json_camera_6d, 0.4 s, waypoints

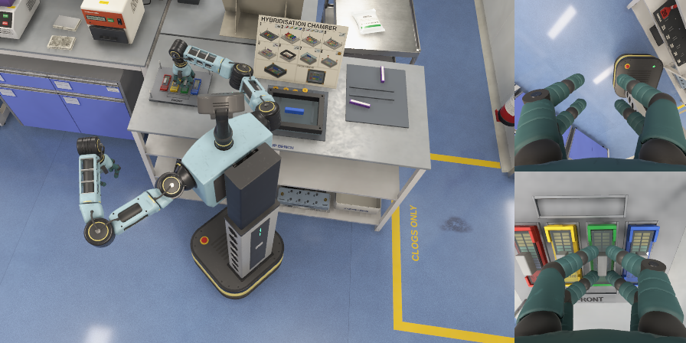R -349 -430 2067, -2 46 89, 99 13 -4, 7, tips 19 -9 131, 19 14 131, -19 15 131, -19 -9 131. L -589 19 1683, -3 48 87, 75 -57 34, 38, tips 19 27 131, 19 -27 131, -19 -27 131, -19 27 131. Base. Camera 1660, 3 -48 -88
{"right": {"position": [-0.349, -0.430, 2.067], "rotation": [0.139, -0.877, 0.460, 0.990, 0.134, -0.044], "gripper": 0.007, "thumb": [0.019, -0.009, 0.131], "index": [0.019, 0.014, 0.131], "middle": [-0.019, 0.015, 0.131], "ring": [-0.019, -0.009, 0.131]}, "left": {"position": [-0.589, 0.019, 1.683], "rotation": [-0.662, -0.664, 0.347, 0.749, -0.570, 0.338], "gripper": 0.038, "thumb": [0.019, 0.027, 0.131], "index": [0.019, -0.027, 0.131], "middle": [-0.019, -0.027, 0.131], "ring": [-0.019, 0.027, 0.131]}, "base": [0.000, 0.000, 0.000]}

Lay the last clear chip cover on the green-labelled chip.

{"right": {"position": [-0.349, -0.428, 2.071], "rotation": [0.139, -0.870, 0.472, 0.990, 0.134, -0.044], "gripper": 0.000, "thumb": [0.019, -0.008, 0.130], "index": [0.019, 0.009, 0.129], "middle": [-0.019, 0.009, 0.129], "ring": [-0.019, -0.006, 0.129]}, "left": {"position": [-0.589, 0.019, 1.683], "rotation": [-0.662, -0.664, 0.347, 0.749, -0.569, 0.339], "gripper": 0.037, "thumb": [0.019, 0.028, 0.131], "index": [0.019, -0.027, 0.131], "middle": [-0.019, -0.027, 0.131], "ring": [-0.019, 0.028, 0.131]}, "base": [0.000, 0.000, 0.000]}
